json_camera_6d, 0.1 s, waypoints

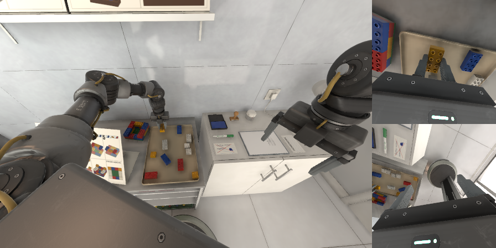R 263 71 320, 0 69 73, 60 58 -55, 110. L -161 19 847, 1 68 73, 100 -5 3, 30. Base. Camera 686, 0 -68 -73
{"right": {"position": [0.263, 0.071, 0.320], "rotation": [0.803, -0.433, 0.409, 0.596, 0.585, -0.550], "gripper": 0.110}, "left": {"position": [-0.161, 0.019, 0.847], "rotation": [-0.056, -0.728, 0.683, 0.998, -0.046, 0.033], "gripper": 0.030}, "base": [0.000, 0.000, 0.000]}

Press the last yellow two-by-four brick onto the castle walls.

{"right": {"position": [0.264, 0.071, 0.319], "rotation": [0.798, -0.439, 0.413, 0.603, 0.585, -0.543], "gripper": 0.110}, "left": {"position": [-0.195, 0.006, 0.819], "rotation": [-0.299, -0.697, 0.651, 0.954, -0.219, 0.203], "gripper": 0.019}, "base": [0.000, 0.000, 0.000]}
